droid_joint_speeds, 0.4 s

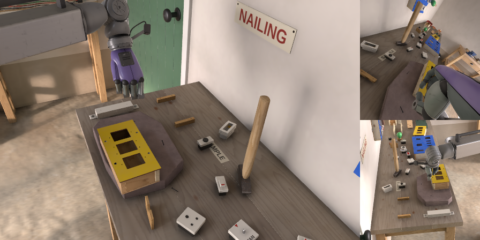R joints -17 91 239 -31 -100 108, 753 112 144, 3 8 -100, -6 -99 -8, 0, tips 18 36 104, 19 60 104, 6 36 87, -9 31 78, -18 32 70. Torso joints 663. Base. Camera 543 -547 601, 37 69 -62, 89 -45 3

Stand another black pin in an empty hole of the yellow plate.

[-0.02, -0.03, 0.048, 0.24, -0.29, 0.66, 1.00, 0.000, 0.000, 0.000, 0.000, 0.000, 0.000, 0.000, 0.000, 0.000, 0.000, 0.000, 0.000, 0.000, 0.000, 0.000, 0.000, 0.000, 0.000, 0.000]
